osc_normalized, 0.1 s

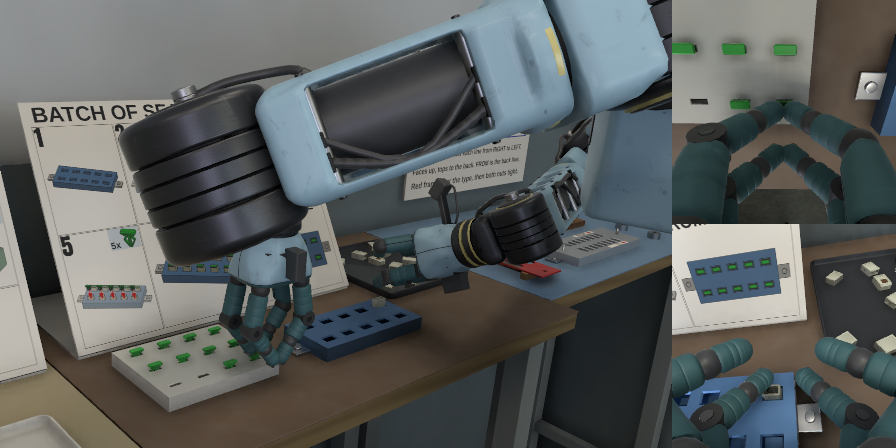R 395 -142 67, 85 -20 -48, -30 -94 -14, 37, tips 19 -26 111, 19 27 111, -19 17 131, -19 -16 131. L 413 114 38, -1 0 -100, -28 -96 0, 0, tips 19 7 131, 19 -8 131, -19 -6 130, -19 5 131. Base. Camera 2 727 394, 46 -84 -27, -86 -50 8

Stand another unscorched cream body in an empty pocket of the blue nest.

[0.019, -0.043, 0.009, 0.099, 0.089, -0.040, 0.35, 0.000, 0.000, 0.000, 0.000, 0.000, 0.000, 0.000, 0.000, 0.000, 0.000, 0.000, 0.000, 0.000, -0.001, 0.011, 0.000, 0.000, 0.000, 1.00, 0.000, 0.000, 0.000, 0.000, 0.000, 0.000, 0.000, 0.000, 0.000, 0.000, 0.000, 0.000, 0.000, 0.000, 0.000]
